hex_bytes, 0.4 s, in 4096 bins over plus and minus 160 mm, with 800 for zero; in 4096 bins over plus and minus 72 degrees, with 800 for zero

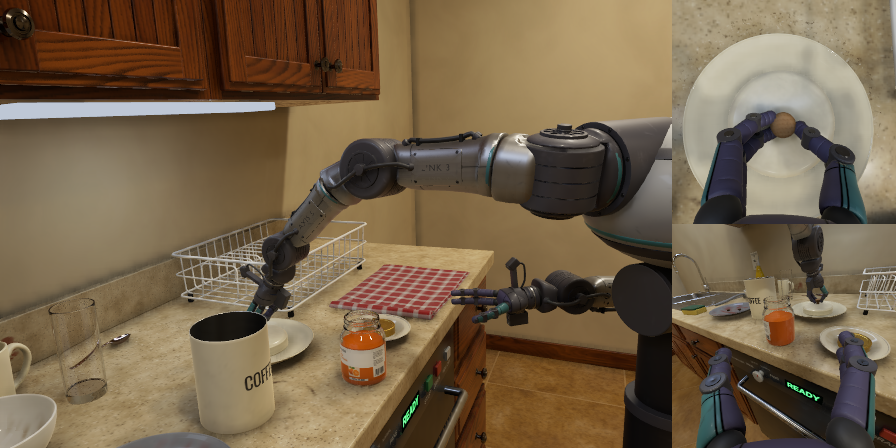R 193 313 772, -99 6 -9, -9 0 100, 83, tips 0 -50 96, 8 49 97, -8 49 97. L -164 359 861, -40 88 27, 56 0 83, 12, tips 0 13 95, 8 -12 97, -8 -9 97. Camera 408, -1 21 98, 100 6 0

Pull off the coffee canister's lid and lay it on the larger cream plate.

800800800800800800000800800800800800800800800800835807737800800800D2580089483380078582880079E821
